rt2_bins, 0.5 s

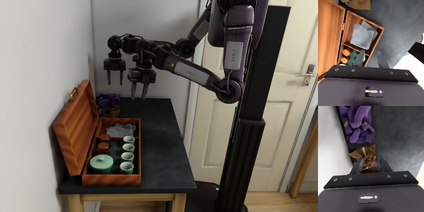R 586 -78 166, 0 0 -100, -98 -21 0, 50. L 415 153 196, 14 3 -99, -86 -50 -14, 38. Base. Camera 225 1113 600, 9 -91 -41, -99 -13 6

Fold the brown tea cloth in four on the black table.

0 129 128 89 128 128 128 139 128 128 89 128 128 128 166 128 128 128
